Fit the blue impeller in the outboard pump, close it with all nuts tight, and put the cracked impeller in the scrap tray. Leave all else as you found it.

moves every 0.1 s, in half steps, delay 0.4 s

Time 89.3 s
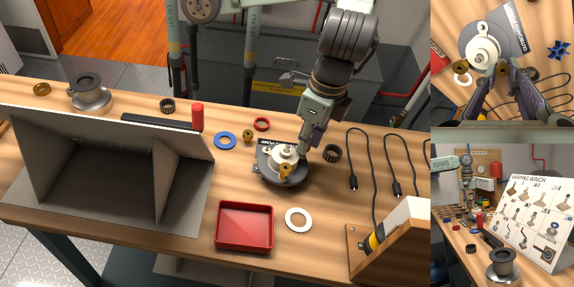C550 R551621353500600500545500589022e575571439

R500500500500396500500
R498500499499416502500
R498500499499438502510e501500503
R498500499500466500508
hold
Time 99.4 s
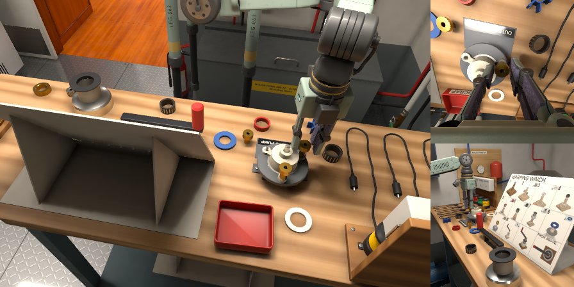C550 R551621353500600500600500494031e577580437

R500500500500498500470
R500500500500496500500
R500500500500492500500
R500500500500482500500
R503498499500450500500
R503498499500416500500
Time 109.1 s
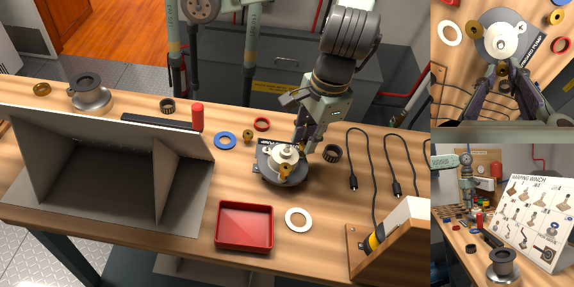C550 R551620353500600500463500593022e575568439

hold
hold
R500490500
R499480502500502500500
R500468506
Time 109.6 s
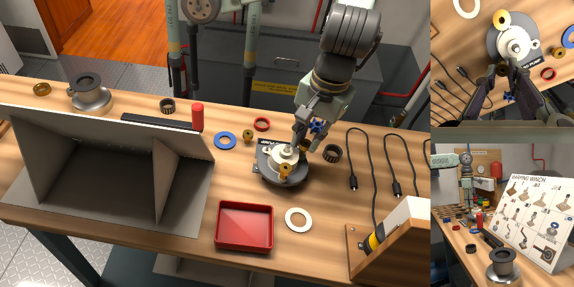C550 R551619353499600500424500565022e574567440

R499464516
R496480539
R494508563501498498500
R493540582
R492558590
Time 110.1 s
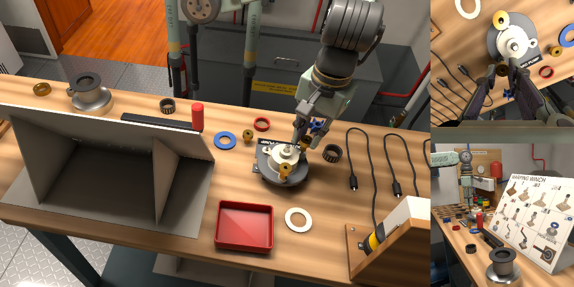C550 R551615353499600500425500566022e574565441

R493566582501498503500
R493564567
R495554541
R498544520
R500528506
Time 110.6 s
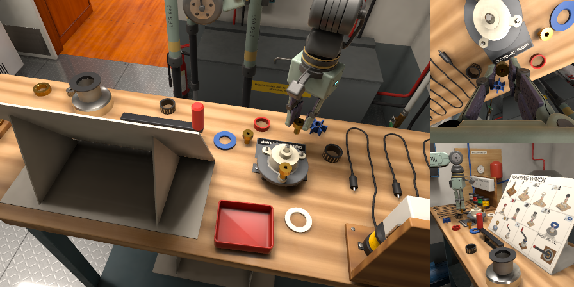C550 R549622371501600499424501565022e578567459

R499514502
R500506500
R500502500500500500513
hold
hold
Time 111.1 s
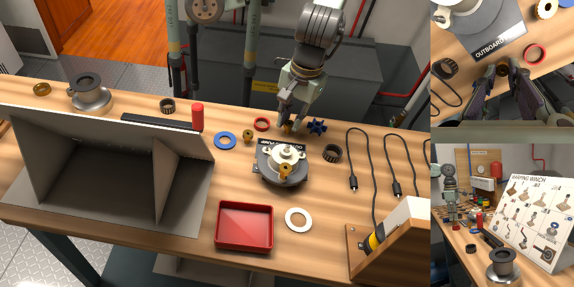C550 R549633379500600500424500564022e580572464

hold
hold
hold
R500492500
R500482500499498497500
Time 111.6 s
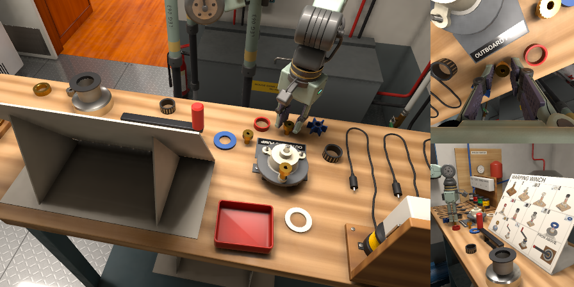C550 R549633379500600500423500564036e580572464

R498464493
R497454484500498500495
R492446460
R486446439
R478446417
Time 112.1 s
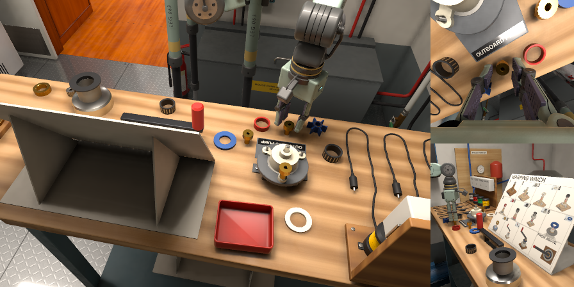C550 R549630379501600500423501564036e579570464

R480450407e481496402
R478452400498498499500e480512393
R478460400
R476478404
R479500415501498498500
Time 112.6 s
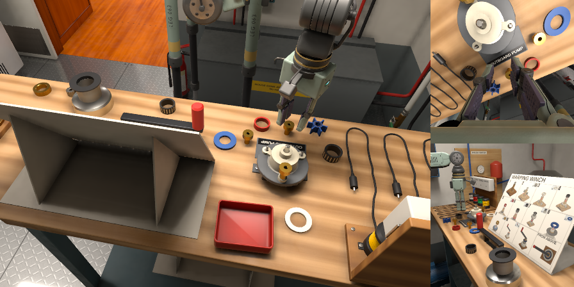C550 R545617365500600500423500563031e576565452

R485528436
R492544460
R498548480
R500540494
R502526501
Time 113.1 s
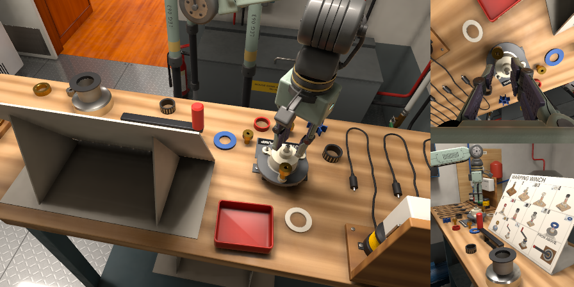C550 R539611342500600501422500562031e569566427

R502514501497500501500
hold
hold
hold
R499500502500500500470
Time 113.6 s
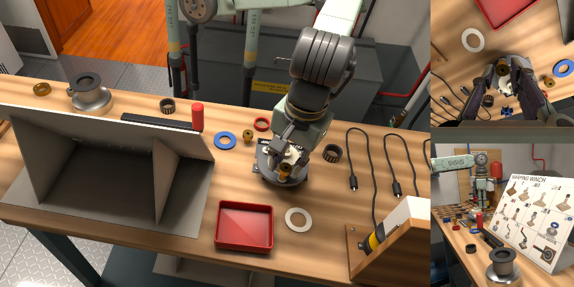C550 R539621338500600500422500562031e568571423

hold
R500500500
hold
hold
hold
hold
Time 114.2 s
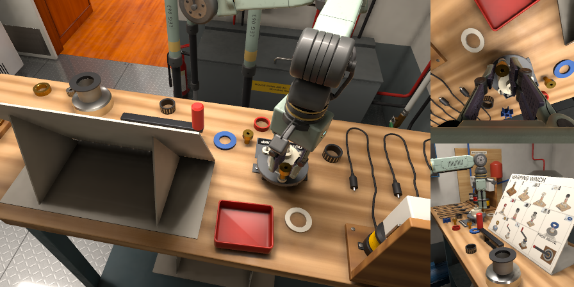C550 R539621338500600500422500562024e568571423

hold
hold
hold
R500500500500476500500
R500500500500454500500
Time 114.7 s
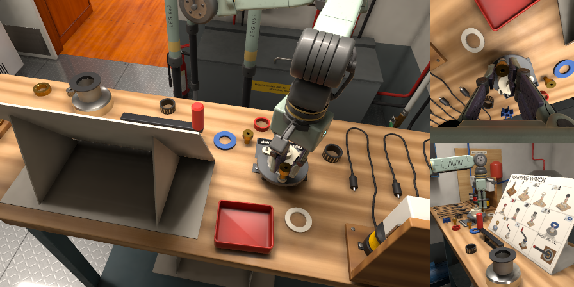C550 R539621338500600500422500562022e568571423

R500500500500442500500
R499500497500436500500
R499500497500418500500
R499500497500398500500e496492499
R501500498500388500500e501502498
R501500498500384500500
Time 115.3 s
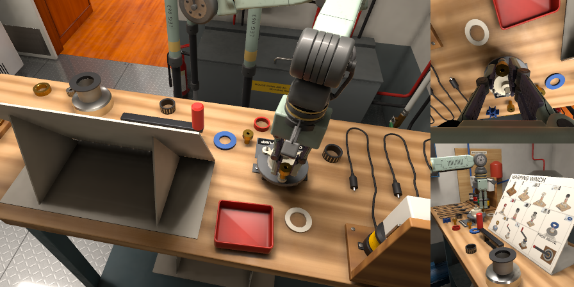C550 R539621338500600500404500529022e568569424

R501500498500382500500e499500497
R501500498500380500500e501504498
R501500498500384500500
R501500498500384500500e501504498
R501500498500382500500e501506498
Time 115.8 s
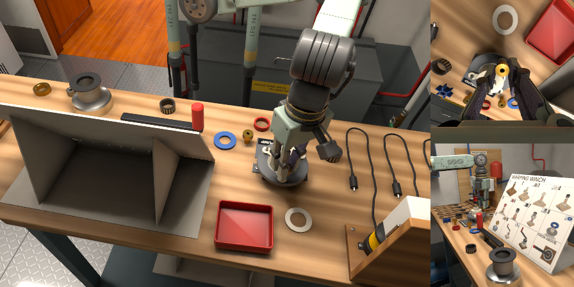C550 R539621338500600500421500439022e567567424

R501500498500382500500
R500500500500384500500e500500500
R500500500500386500500e503504499
R500500500500410500500
R500500500500436500510
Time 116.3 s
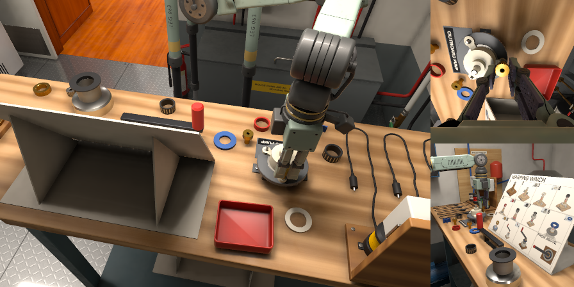C550 R539621338500600500511500401022e567567424

R500500500500466500508
hold
hold
R500500500500506500500
R500500500500542500500
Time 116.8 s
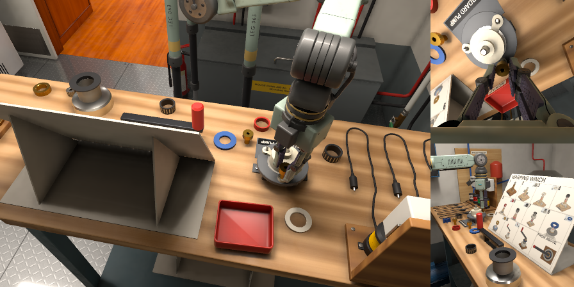C550 R538621338500600500572500431030e567566424

R500500500500580500500
R500500500500600500500
R500500500500606500500
R500500500500606500500
R500500500500606500500
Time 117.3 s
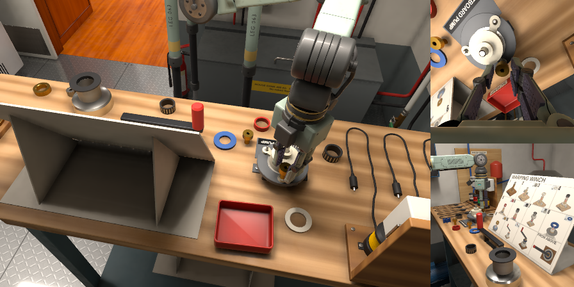C550 R539621338500600500552500414031e567568424

R500500500500606500500
R500500500500604500500
R500500500500608500500
R500502500500606500500
R500500500500606500500e504524495
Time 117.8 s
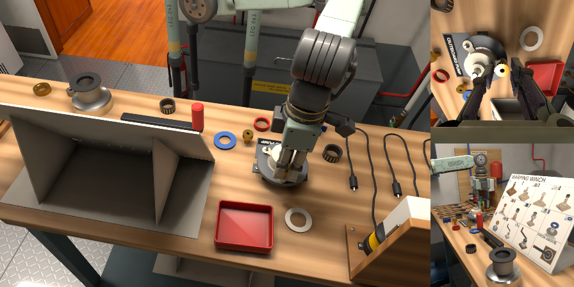C550 R539621338500600500472500404031e568572422

R500500500500606500500
R501500498498604499500
R500500500498606499500e499490502
R500500500500604500500
R500500500500602500500
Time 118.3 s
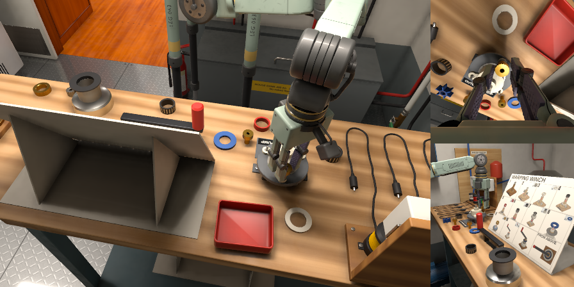C550 R539621338500600500406500465031e569577421

R500502500500574500500
R500500500500542500470
R500498500500516500500
R500500500
R500502500500494500500
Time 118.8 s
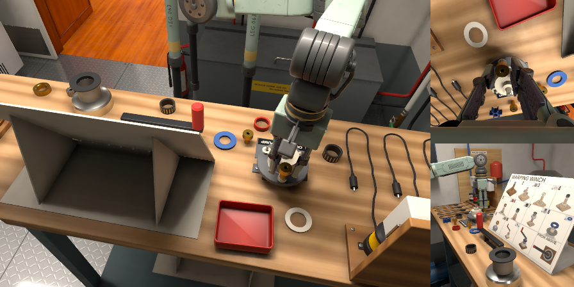C550 R539621338500600500417500556031e570579421

R500500500500482500500
R500500500500446500500
R500500500500410500500
R500500500500390500500
R500500500500384500500
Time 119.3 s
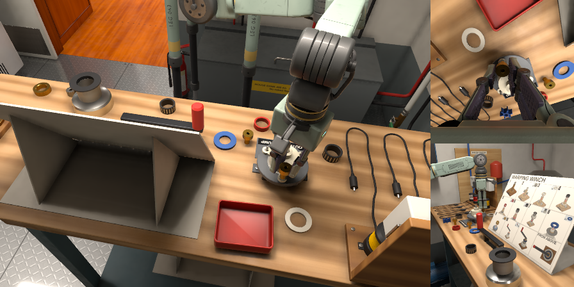C550 R539621338500600500418500558023e570579421

R500500500500386500500
R500500500500384500500
R498500499500386500500
R498500499500386500500
R498500499500384500500
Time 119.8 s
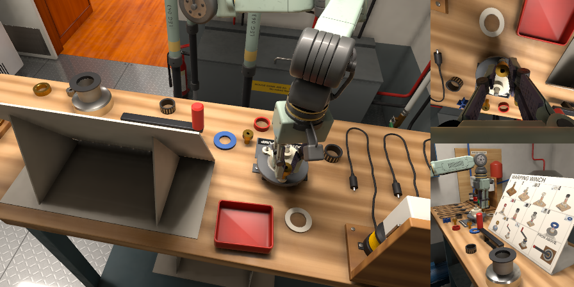C550 R539621338500600500404500471022e569574422

R498500499500388500500
R498500499500386500500e493482502
R498500499500384500500e500500500
R499500497500384500500
R499500497500390500500
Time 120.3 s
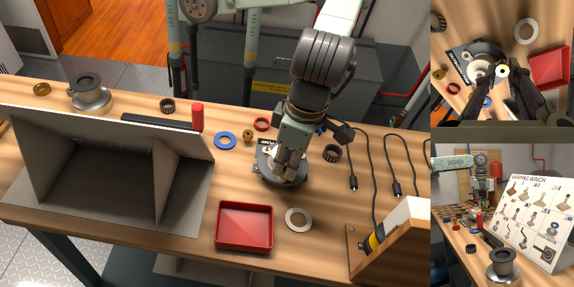C550 R539621338500600500473500404022e567568423

R499500497500412500500
R499500497500438500510
R499500497500468500508
hold
R500500500500498500500
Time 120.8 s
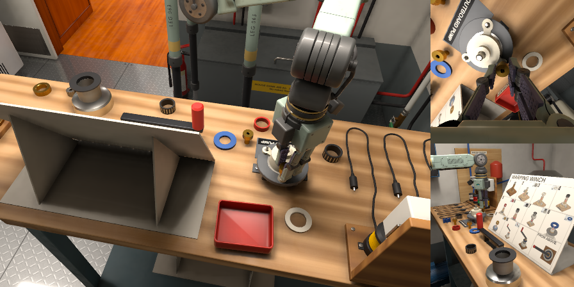C550 R539621338500600501562500422022e566565424

R502500501500506500500
R500500500500542500500
R500500500500580500500e510526495
R500500500500600500500
R500500500500604500500
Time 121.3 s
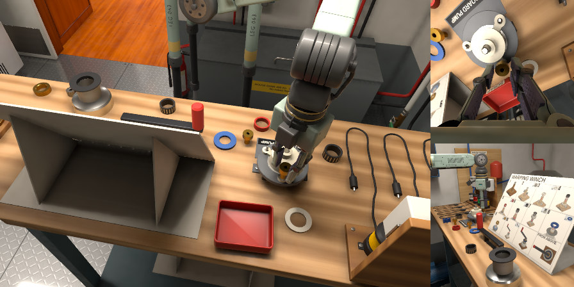C550 R539621338500600500572500431030e566564424

R500500500500606500500
R500502500500606500500
R500502500500604500500
R500500500500604500500
R500500500500606500500
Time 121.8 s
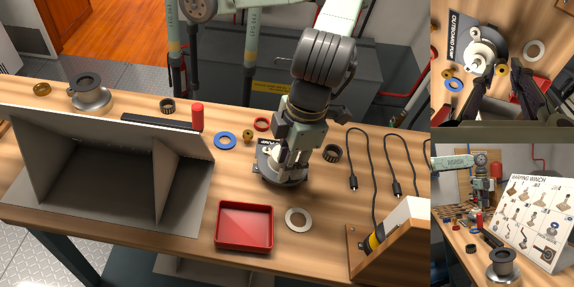C550 R539621338500600500498500400030e568570423

R500500500500604500500
R500500500500606500500
R500500500500604500500
R500500500500604500500
R500500500500606500500
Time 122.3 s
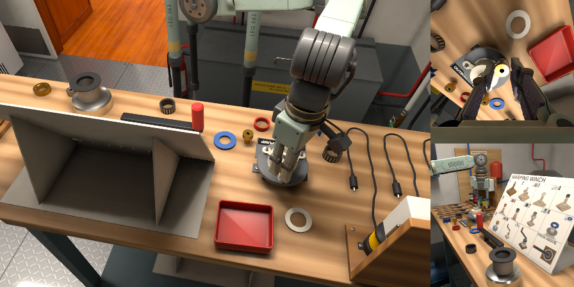C550 R539621338500600500425500434030e569574422

R500500500500608500500e499498502
R500500500500602500500
R500500500500574500500
R500500500500544500500
R500500500500520500500
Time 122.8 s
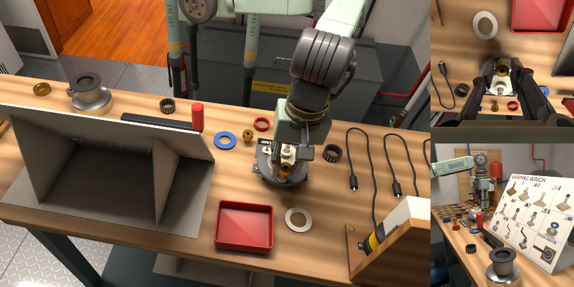C550 R539621338500600500404500529030e570578421

R500500500
hold
hold
R500500500500498500470
R500500500500496500500
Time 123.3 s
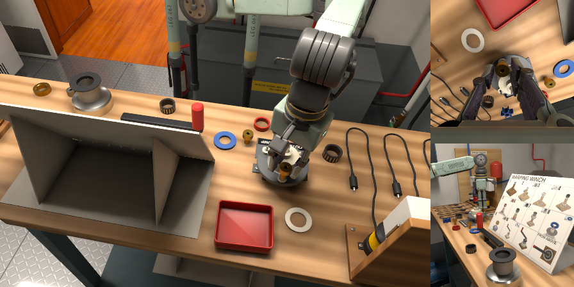C550 R539621338500600500422500562030e570578421

R500500500500492500500
R500500500500482500500
R499500502500448500500
R499500502500410500500
R499500502500390500500
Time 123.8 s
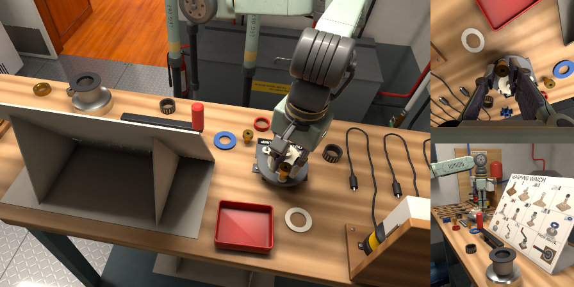C550 R539621338500600500420500560023e570578421

R499500502500386500500
R499500502500384500500
R497500501500386500500
R498500499500386500500
R498500499502384501500
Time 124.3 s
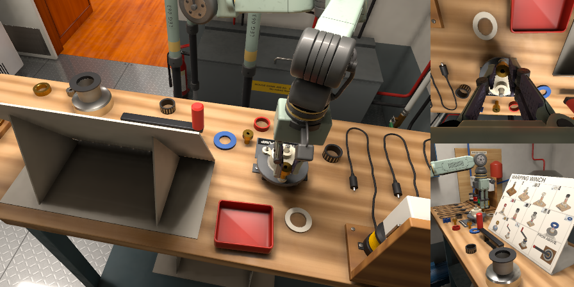C550 R539621338500600500400500491022e569574422

R498500499500384500500
R498500499500384500500e496486501
R498500499500386500500e499498497
R498500499500388500500
R499500497500386500500e496490501
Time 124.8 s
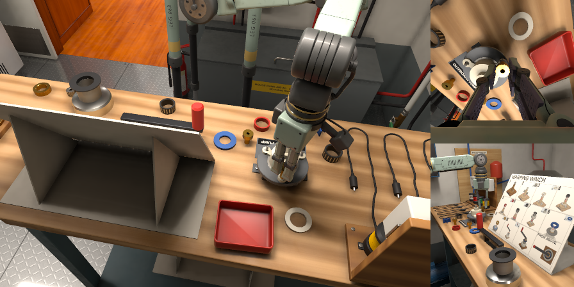C550 R539621338500600500454500411022e567568423

R499500497500390500500e501504498
R499500497500410500500
R499500497500438500510
R499500497500466500507
hold
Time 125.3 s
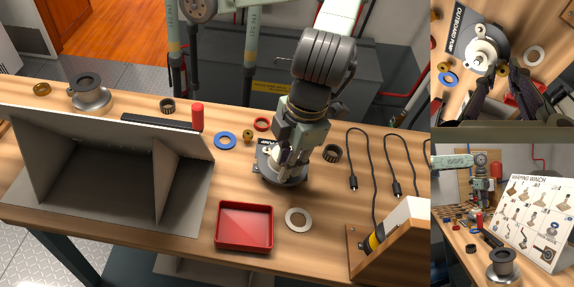C550 R539621338500600500550500413022e567567424

hold
R500498500500508500500
R500500500500542500500
R500500500500580500500
R500502500500602500500
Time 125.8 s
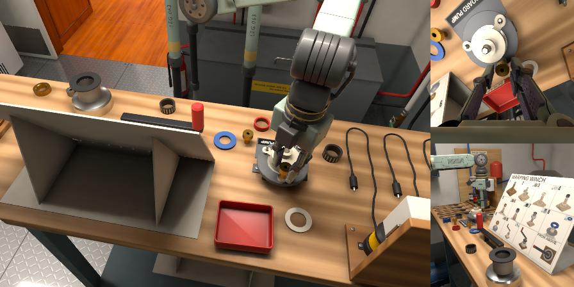C550 R538621338500600500573500432030e567566424

R500500500500606500500
R500500500500606500500e508530494
R500500500500604500500
R500502500500604500500
R500500500500606500500
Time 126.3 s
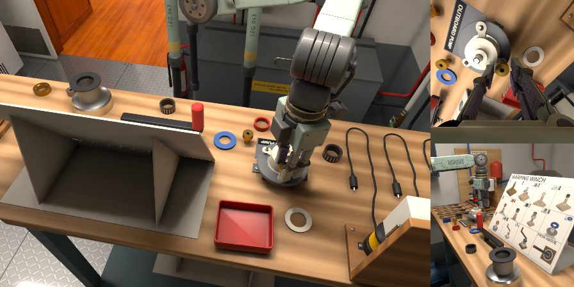C550 R539621338500600500526500403030e567569423

R500500500500606500500
R500500500500606500500
R502500501500606500500
R500500500500608500500
R500500500500604500500e500500500
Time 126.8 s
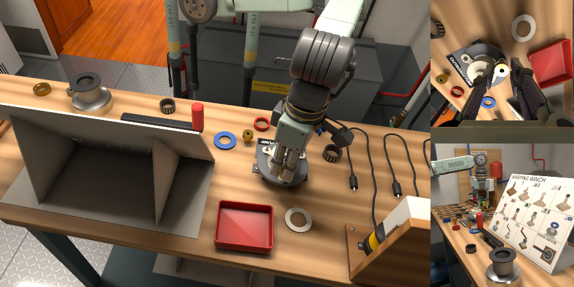C550 R538621338500600500432500427030e569576421

R500502500500606500500e499488504
R500500500500606500500
R500500500500600500500
R500500500500576500500
R500500500500546500470
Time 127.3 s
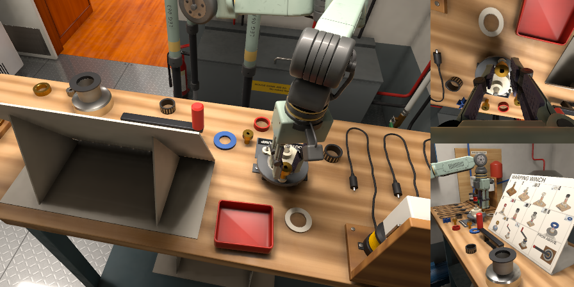C550 R539621338500600500401500511030e569577421

R500500500
R500500500500502500500
R500500500500492500500
R500500500500482500500
R500500500500446500500
